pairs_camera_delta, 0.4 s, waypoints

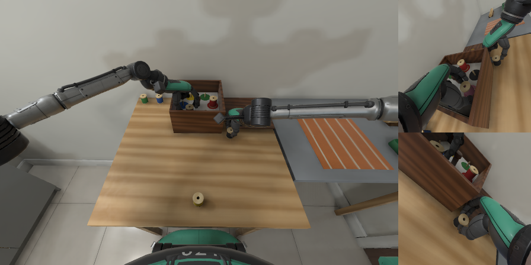R 129 -6 596, 0 63 78, -12 -77 62, 24, tips 15 28 123, 24 68 125, 6 67 125, -10 40 60, -21 39 55. L -40 -97 587, 23 66 72, -82 53 -23, 39, tips 15 -20 124, 24 -74 126, 6 -74 126, -10 -40 61, -22 -39 57. Base. Head 0 45. Camera 500, 0 -62 -78

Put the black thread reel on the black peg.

R: position x=+1 y=-45 z=-57 grip=-14 thumb thumb_x=+1 thumb_y=+13 thumb_z=-4 index index_x=-1 index_y=-7 index_z=-2 middle middle_x=+0 middle_y=-7 middle_z=-2 ring ring_x=-1 ring_y=+1 ring_z=-4 little little_x=+0 little_y=+2 little_z=-3 | L: position x=-12 y=-46 z=-38 grip=+1 thumb thumb_x=+0 thumb_y=+0 thumb_z=+0 index index_x=+0 index_y=+0 index_z=+0 middle middle_x=+0 middle_y=+0 middle_z=+0 ring ring_x=+0 ring_y=+1 ring_z=+4 little little_x=+0 little_y=+0 little_z=+3 | base forward=+0 left=+0 turn_left=+0.0
